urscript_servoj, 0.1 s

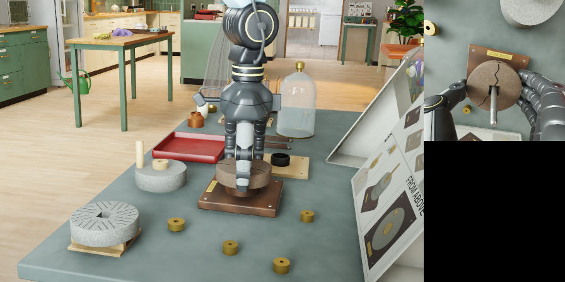R joints 3 63 6 101 -19 17 -66, 689 17 865, 0 0 -100, 12 99 0, 103, tips 0 -64 176, 30 54 178, 0 62 178, -30 55 178. Torso joints 746. Camera 588 -851 1190, 4 95 -30, 100 -4 2
servoj([0.0513, 1.1023, 0.1000, 1.7694, -0.3250, 0.2893, -1.1463])
rq_move(83)
set_thumb([0.000, -0.064, 0.176])
set_index([0.030, 0.054, 0.178])
set_middle([0.000, 0.062, 0.178])
set_ring([-0.030, 0.055, 0.178])
set_torso([0.746])

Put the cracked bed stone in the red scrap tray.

servoj([0.0523, 1.0744, 0.1026, 1.7867, -0.3241, 0.2996, -1.1446])
rq_move(108)
set_thumb([0.000, -0.037, 0.175])
set_index([0.030, 0.044, 0.178])
set_middle([0.000, 0.039, 0.177])
set_ring([-0.030, 0.043, 0.178])
